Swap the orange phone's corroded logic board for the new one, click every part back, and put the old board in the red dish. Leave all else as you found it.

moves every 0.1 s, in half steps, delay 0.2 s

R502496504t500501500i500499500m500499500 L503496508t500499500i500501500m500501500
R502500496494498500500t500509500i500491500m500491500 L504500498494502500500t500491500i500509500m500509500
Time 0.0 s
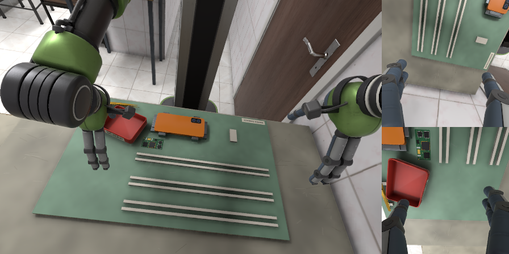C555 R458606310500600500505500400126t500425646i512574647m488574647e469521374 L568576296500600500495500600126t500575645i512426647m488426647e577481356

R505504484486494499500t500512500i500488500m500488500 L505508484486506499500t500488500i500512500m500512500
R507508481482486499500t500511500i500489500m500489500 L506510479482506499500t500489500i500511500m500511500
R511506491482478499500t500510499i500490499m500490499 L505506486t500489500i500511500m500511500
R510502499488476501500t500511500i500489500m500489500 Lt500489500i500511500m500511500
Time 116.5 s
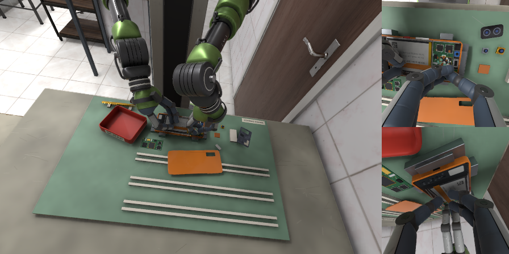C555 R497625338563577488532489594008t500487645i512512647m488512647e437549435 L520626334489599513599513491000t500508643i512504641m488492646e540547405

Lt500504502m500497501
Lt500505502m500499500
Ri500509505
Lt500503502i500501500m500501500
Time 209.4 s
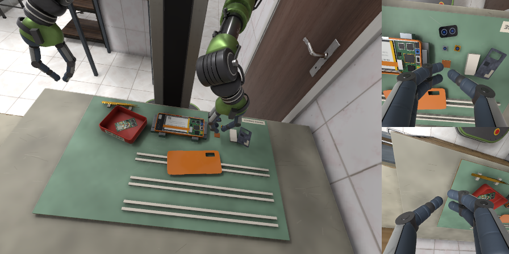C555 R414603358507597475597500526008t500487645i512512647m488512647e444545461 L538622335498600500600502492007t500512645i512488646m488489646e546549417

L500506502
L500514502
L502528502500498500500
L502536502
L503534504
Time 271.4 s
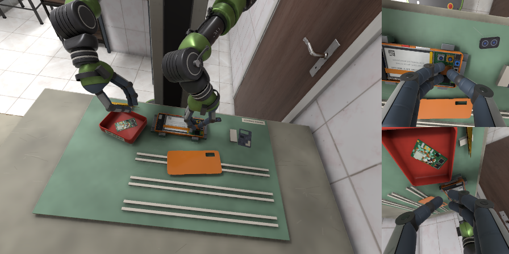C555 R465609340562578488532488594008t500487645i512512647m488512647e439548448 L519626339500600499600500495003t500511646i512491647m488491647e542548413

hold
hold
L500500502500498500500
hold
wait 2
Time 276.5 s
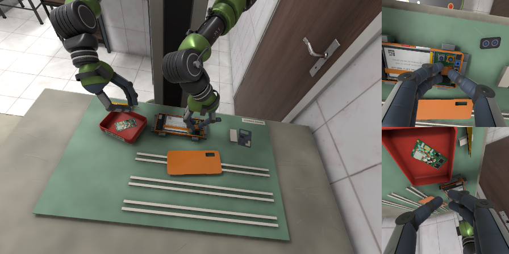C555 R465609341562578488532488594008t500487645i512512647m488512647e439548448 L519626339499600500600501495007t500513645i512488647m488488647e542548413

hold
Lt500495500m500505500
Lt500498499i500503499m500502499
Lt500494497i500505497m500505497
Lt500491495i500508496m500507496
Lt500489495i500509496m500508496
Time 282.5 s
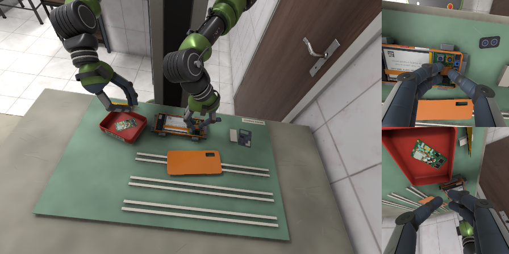C555 R465609341562578488532488594008t500487645i512512647m488512647e439548448 L519626339499600500600501493007t500513646i512488647m488488647e542548414

Lt500495500i500505500m500505500
hold
Lt500495500i500505500m500505500
Lt500498499i500502499m500502499
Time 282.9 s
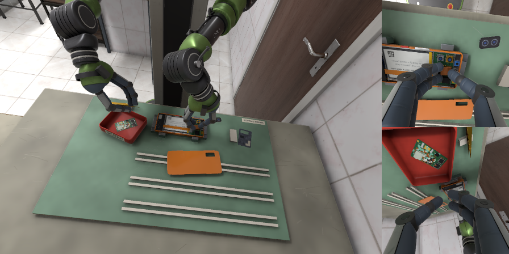C555 R465609341562578488532488594008t500487645i512512647m488512647e439548448 L519626339499600500600501493007t500513646i512488647m488488647e542549414

Lt500495497i500504498m500504498
Lt500491495i500507496m500507496
Lt500489495i500509496m500509496
hold
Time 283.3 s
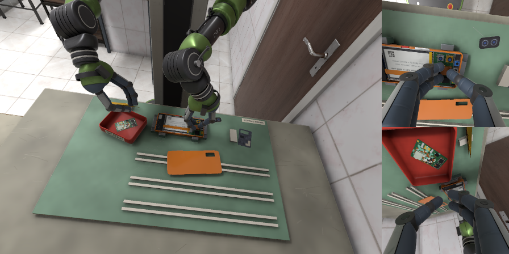C555 R465609341562578488532488594008t500487645i512512647m488512647e439548448 L519626339499600500600501493003t500511646i512490647m488490647e542549414

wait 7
Lt500491496i500508497m500508497
Lt500495498i500504498m500504498
Lt500500499i500500499m500500499
Lt500502500i500499500m500498500
Lt500503500i500498500m500498500
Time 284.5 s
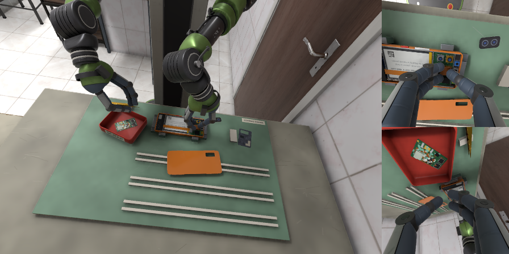C555 R465609341562578488532488594008t500487645i512512647m488512647e439548448 L519626339499600500600501493004t500511646i512490647m488490647e542549414

hold
Li500499500
hold
L500498502
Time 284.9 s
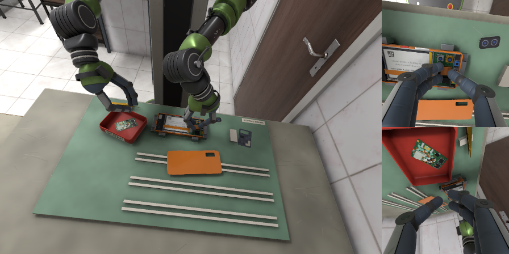C555 R465609341562578488532488594008t500487645i512512647m488512647e439548448 L519626339499600500600501493008t500513645i512488647m488489647e542549414

L500494502t500499500
L498486500
L498476500501500504500
L498474498500500510500
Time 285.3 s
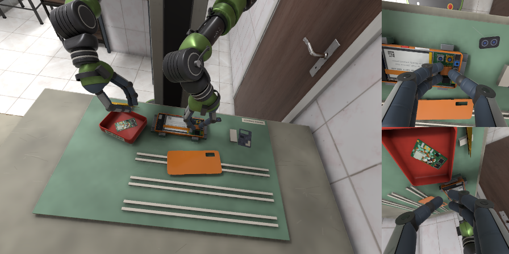C555 R465609341562578488532488594008t500487645i512512647m488512647e439548448 L519626339499600500600501493008t500513645i512488647m488488647e542549414

L500480498502500520500
L500488498502502530500
L500494498503502536500
L497494496503502538500
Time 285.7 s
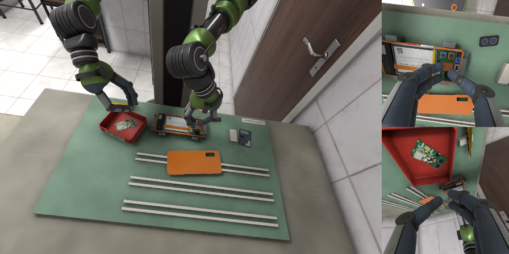C555 R465609341562577488532488594008t500487645i512512647m488512647e439548448 L519622338494600500600506493007t500513645i512488647m488488647e543549415

L497494494501502538500
L497496496502502532500
L500498498501502524500
L500498498501500516500
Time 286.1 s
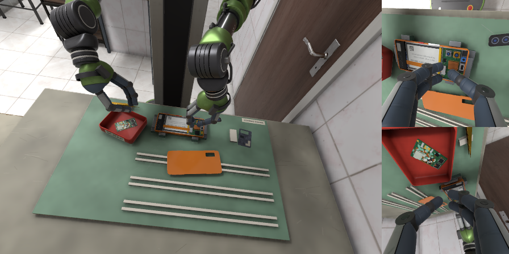C555 R465609341562578488532488594008t500487645i512512647m488512647e439548448 L518621337471596502595529492007t500513645i512488647m488488647e546549417

L500498500500500508500
hold
hold
L500506508t500503500i500498500m500498500
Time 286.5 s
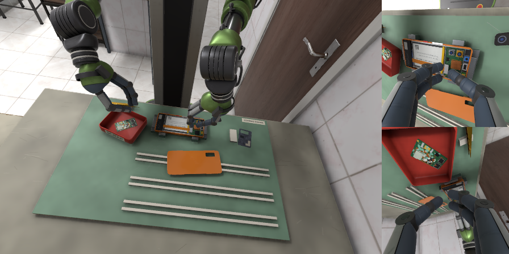C555 R465609341562578488532488594008t500487645i512512647m488512647e439548448 L517621337463593503592537492007t500513645i512488647m488488647e546549418

L501516514
L503522514t500502500
L506524511
L507522507
L509522506
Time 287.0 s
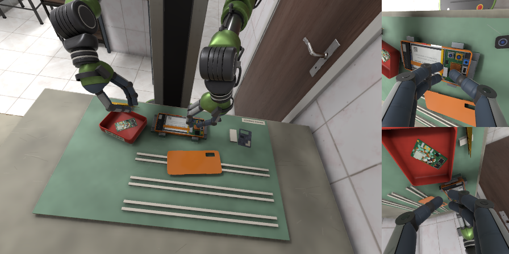C555 R465609341562578488532488594008t500487645i512512647m488512647e439548448 L517623338463593503592537492011t500515645i512487647m488487647e547549419

L507524507
L507526507t500504502
L505524507t500507503
L505522507t500511505
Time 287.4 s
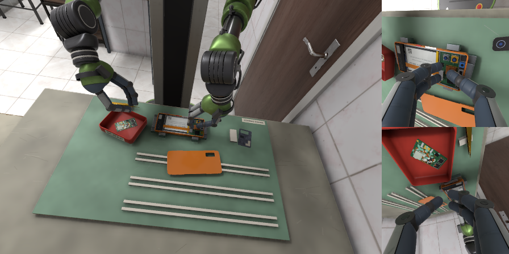C555 R465609341562578488532489594008t500487645i512512647m488512647e439548448 L519626339463593502592537492006t500509643i512486647m488486647e547549420

Lt500514506
Lt500517507
Lt500520508
Lt500522509
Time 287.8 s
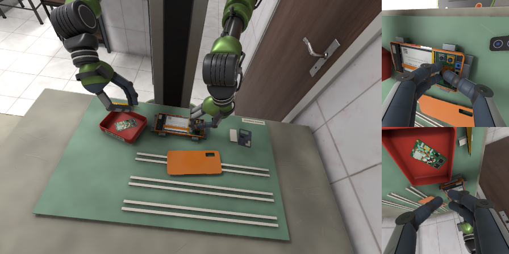C555 R465609341562578488532489594008t500487645i512512647m488512647e439548448 L520627339463593502592537492001t500504641i512486647m488486647e547549419

Lt500525509
Lt500527509
L500514508t500537507i500492500m500492500
L497510507t500547505i500487500m500487500
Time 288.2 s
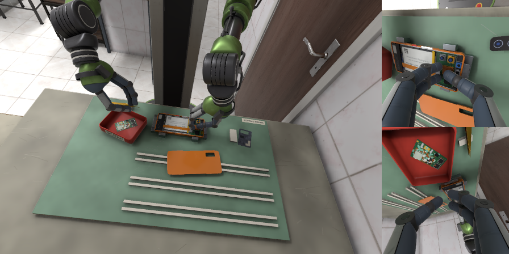C555 R465609341562577488532489594008t500487645i512512647m488512647e439548448 L520627339463593502592538492002t500506641i512486647m488486647e547549420

L495504507t500550504
L497500505t500549503
L499498504
L499500504t500533502
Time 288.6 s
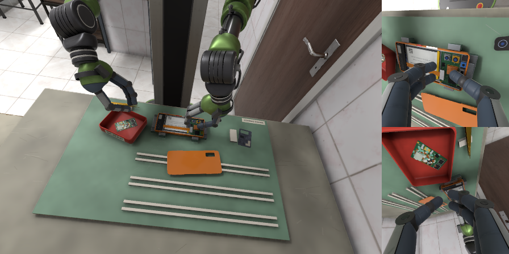C555 R465609341562577488532489594008t500487645i512512647m488512647e439548448 L518625339462593502592538492022t500516643i512476647m488476647e547549420

L501490504
L505482503
L511474502t500524501
L517472503500502498500t500517500
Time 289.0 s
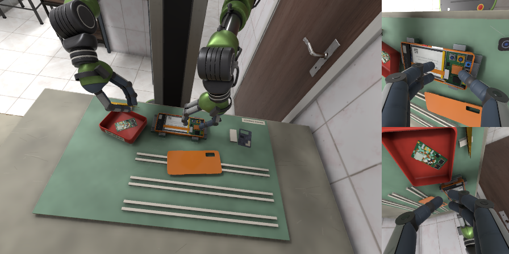C555 R465609341562577488532488594008t500487645i512512647m488512647e439548448 L516623339463593503592538492043t500533646i512473647m488473647e547549420

L533480500499506494500t500511500
L550486495496514491500t500485500
L573498490495520485500t500477499
L597504488494526479500t500479499
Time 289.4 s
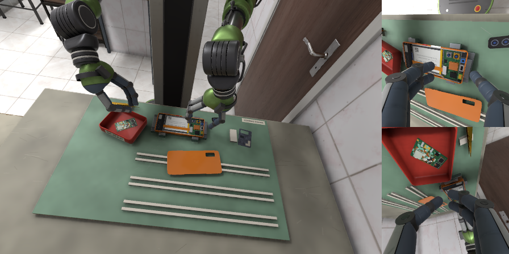C555 R466609340562578489532488594008t500487645i512512647m488512647e439548448 L520619339464593503593536490062t500552647i512473647m488473647e547549421

L613508487491530473500t500488499
L622510487490532471500t500495499
L626510486490534471500
L626510486490534471500
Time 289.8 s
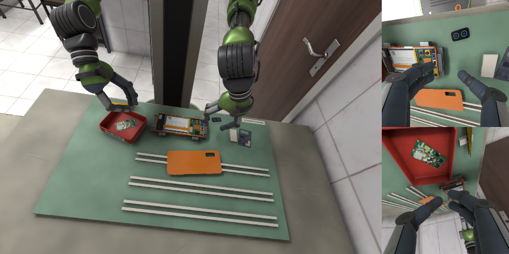C555 R465609341562577488532488594008t500487645i512512647m488512647e439548448 L533620337474596504594527478040t500531646i512473647m488473647e548549422

L617510486491532473500
L606508488491528475500
L584506492494522479500
L562504494495516485500
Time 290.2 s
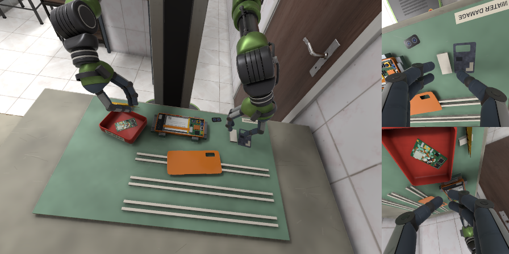C555 R465609341562578488532488594008t500487645i512512647m488512647e439548448 L556622334491600502590509457038t500528645i512473647m488473647e549550425

L538504497496510491500
hold
hold
L502498502
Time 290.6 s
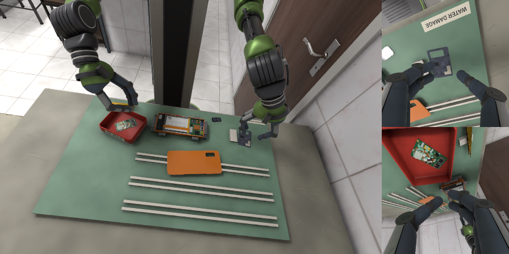C555 R465609341562578488532488594008t500487645i512512647m488512647e439548448 L566623332499600500586501449038t500528645i512473647m488473647e549550426

L500498502
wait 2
L498498502500498500500
L496498503500494500500
L494498503500486500500
L493500505500480500500
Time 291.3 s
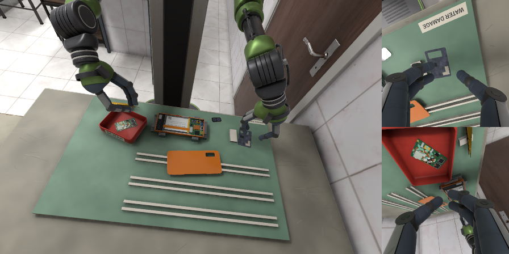C555 R465609341562578488532488594008t500487645i512512647m488512647e439548448 L567623332500600500586500449038t500528645i512473647m488473647e549550426

L489500506500474498500
L487500509500470500500
L485498509500470500500
L489498508500472500500
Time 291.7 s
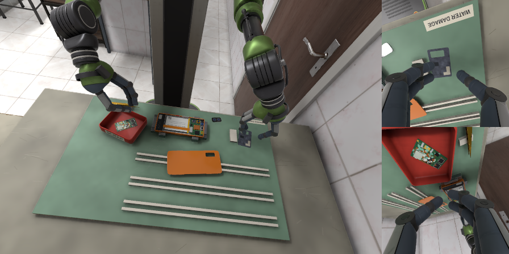C555 R465609341562578488532488594008t500487645i512512647m488512647e439548448 L566623333500600500590500457038t500528645i512473647m488473647e549550425

L491498506500478500500
L494500503500484500500
L496500503
hold
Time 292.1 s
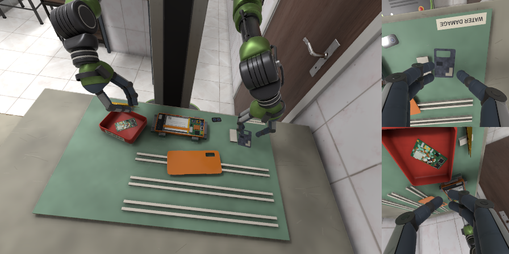C555 R465609341562578488532488594008t500487645i512512647m488512647e439548448 L564623334500600500596500472038t500528645i512473647m488473647e549550423

hold
hold
L500504502
L500514502
L500526502
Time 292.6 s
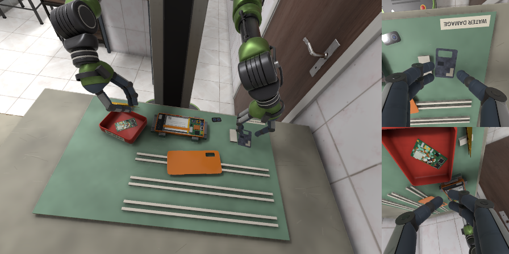C555 R465609341562578488532488594008t500487645i512512647m488512647e439548448 L563623334500600500597500476038t500528645i512473647m488473647e549549423

L498536502
L498534502
L498526502
L500518502
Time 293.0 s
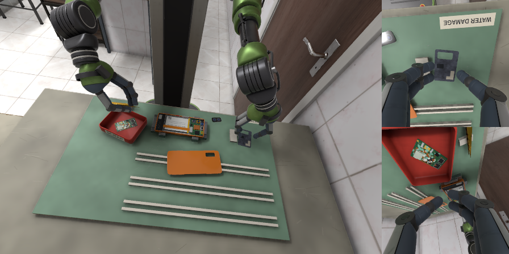C555 R465609341562578488532488594008t500487645i512512647m488512647e439548448 L563626334500600500597500476038t500528645i512473647m488473647e549549422

L500514502
hold
Lm500496501
Lm500495501
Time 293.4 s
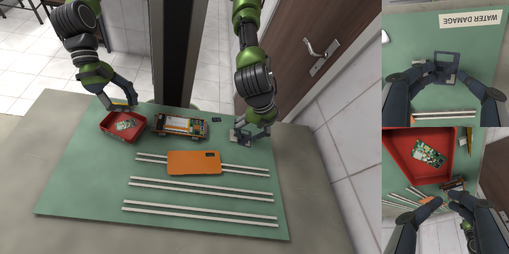C555 R465609341562578488532489594008t500487645i512512647m488512647e439548448 L563630334500600500597500476036t500528645i512474647m488476646e549549421

Li500498500m500494502
Lm500493502
Lm500492502
Lt500495500i500504500m500502501
hold
Lm500503501
Lt500495500i500499500m500504501
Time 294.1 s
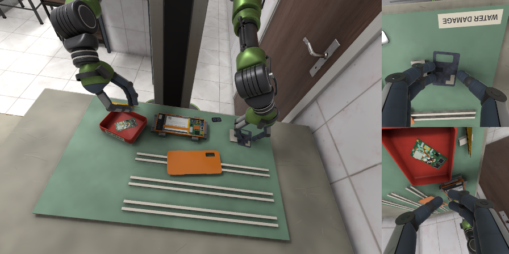C555 R466609341562578488532489594008t500487645i512512647m488512647e439548448 L563630334500600500597500476035t500528645i512474646m488477646e549549421

Lt500495500i500499500
Lt500495500
Lt500498499i500503500m500501500
Lt500494498i500506499m500504499
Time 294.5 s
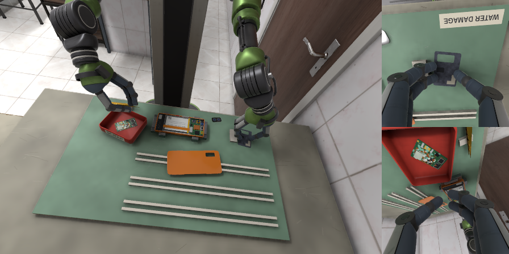C555 R465609341562577488532489594008t500487645i512512647m488512647e439548448 L563630334500600500597500476028t500523646i512476646m488480646e549549421

Lt500492497i500508498m500506498
hold
hold
hold
hold
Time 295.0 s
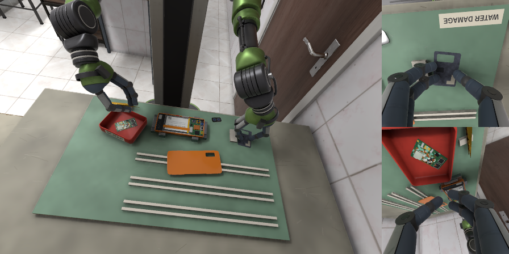C555 R465609341562578488532488594008t500487645i512512647m488512647e439548448 L563631334500600500597500476024t500522645i512477646m488485645e549549421

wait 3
L500500502
L500496502
L500490502
L498482502t500493498i500507499m500502500
L494466503t500496499i500504500m500503500
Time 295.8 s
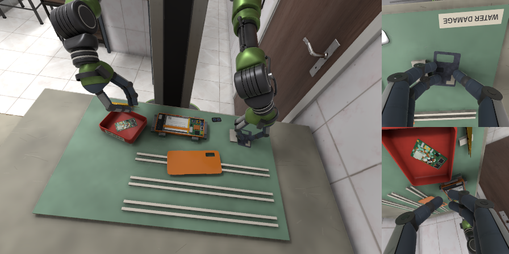C555 R465609341562578488532488594008t500487645i512512647m488512647e439548448 L563630334500600500597500476024t500522645i512477646m488486645e549549421

L487448505t500504503i500498502m500496502
L463446507500498500500t500505503
L457462508500496500500t500505502
L467482506
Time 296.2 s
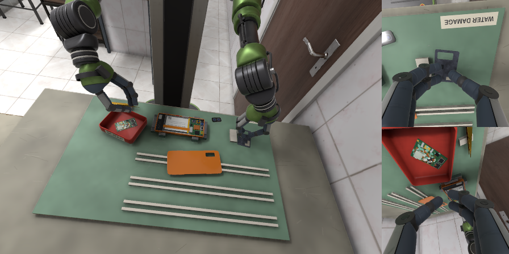C555 R465609340562578488532488594008t500487645i512512647m488512647e439548448 L562626334500600500597500476011t500514643i512485645m488487645e549549422

hold
L496498501
hold
Lt500504500i500496500m500495500
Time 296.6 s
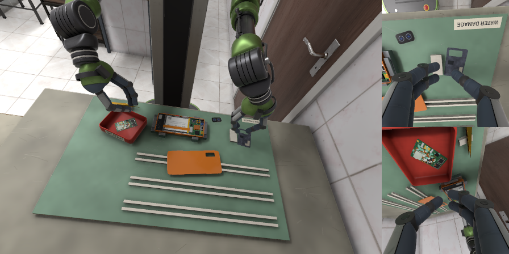C555 R465609341562578488532488594008t500487645i512512647m488512647e439548448 L557621335500600500597500478020t500519645i512482647m488482647e548550423

L500500502501500504500t500509500i500491500m500491500
L502500502501498508500
L504502501503498518500m500494500
L504502499505496526500
